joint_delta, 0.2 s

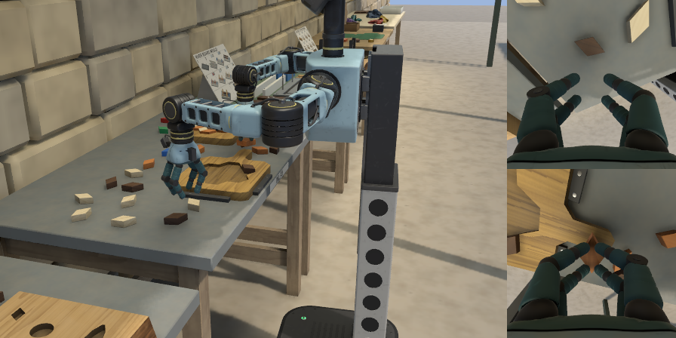R joints 83 56 -88 129 -96 90 -34, 365 -169 91, 0 -1 -100, 28 -96 1, 6, tips 19 -10 130, 19 12 130, -19 12 130, -19 -10 130. L joints 109 88 -109 116 -90 89 -96, 392 390 114, 0 0 -100, -57 -82 0, 32, tips 19 24 131, 19 -24 132, -19 -24 131, -19 24 131. Torso joints 710. Base. Camera -93 1655 672, 22 -91 -35, -97 -23 -1

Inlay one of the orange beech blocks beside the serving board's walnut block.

R501336495459497506587494t499510495i500484492m500484492r500516492 L500501500500500499499499t500499500i500500500m500499499r500500500
